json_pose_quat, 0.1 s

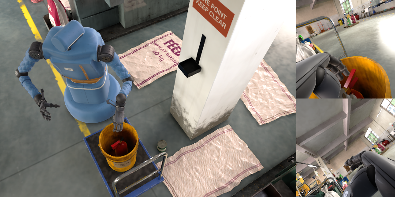R 551 -99 695, 25 97 4, 89 -25 39, 96, tips 17 -13 122, 29 106 123, 6 107 125, -18 107 121. L 603 331 587, 26 -25 -93, -95 -23 -20, 45, tips 18 -15 123, 26 -77 125, 6 -77 125, -15 -76 121. Camera 1448 570 2256, -55 0 -83, -4 100 2
{"right": {"position": [0.551, -0.099, 0.695], "rotation": [0.318, -0.453, -0.524, -0.648], "gripper": 0.096, "thumb": [0.017, -0.013, 0.122], "index": [0.029, 0.106, 0.123], "middle": [0.006, 0.107, 0.125], "ring": [-0.018, 0.107, 0.121]}, "left": {"position": [0.603, 0.331, 0.587], "rotation": [0.018, 0.764, -0.618, 0.184], "gripper": 0.045, "thumb": [0.018, -0.015, 0.123], "index": [0.026, -0.077, 0.125], "middle": [0.006, -0.077, 0.125], "ring": [-0.015, -0.076, 0.121]}}

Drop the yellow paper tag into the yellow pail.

{"right": {"rotation": [0.317, -0.454, -0.524, -0.647]}, "left": {"position": [0.571, 0.322, 0.584], "rotation": [0.005, 0.710, -0.679, 0.187], "middle": [0.006, -0.077, 0.124]}}
